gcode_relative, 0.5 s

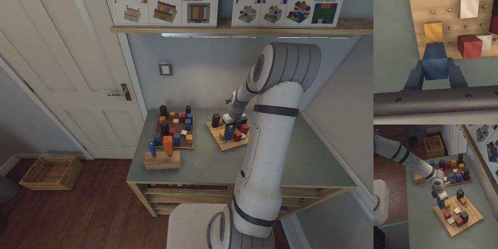R 549 -92 140, 0 0 -100, 33 -94 0, 36. Base. Camera 4 151 755, 69 1 -72, 1 -100 0

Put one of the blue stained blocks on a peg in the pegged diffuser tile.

G91 G1 X1.4 Y0.4 Z-33.5 A0.0 B0.0 C0.0 S28.2
